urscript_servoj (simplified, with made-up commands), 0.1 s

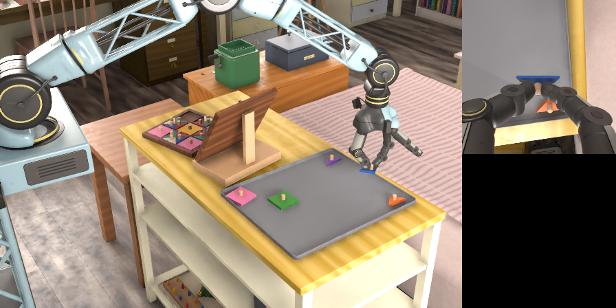R joints 7 64 -14 62 15 55 -16, 897 -205 95, 1 0 -100, 100 -9 1, 6, tips 0 -17 176, 30 126 156, 0 12 178, -30 126 156. Torso joints 575. Base. Camera -34 -1352 983, 35 79 -51, 90 -43 -4
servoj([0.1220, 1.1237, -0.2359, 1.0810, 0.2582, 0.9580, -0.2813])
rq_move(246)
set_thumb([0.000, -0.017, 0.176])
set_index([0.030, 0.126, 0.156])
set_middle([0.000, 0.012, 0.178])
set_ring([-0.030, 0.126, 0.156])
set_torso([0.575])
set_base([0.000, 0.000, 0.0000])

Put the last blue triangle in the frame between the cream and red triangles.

servoj([0.0448, 1.0750, -0.2577, 1.1470, 0.2719, 0.9523, -0.2535])
rq_move(255)
set_thumb([0.000, -0.010, 0.174])
set_index([0.030, 0.128, 0.154])
set_middle([0.000, 0.000, 0.173])
set_ring([-0.030, 0.128, 0.153])
set_base([0.000, 0.000, -0.0001])
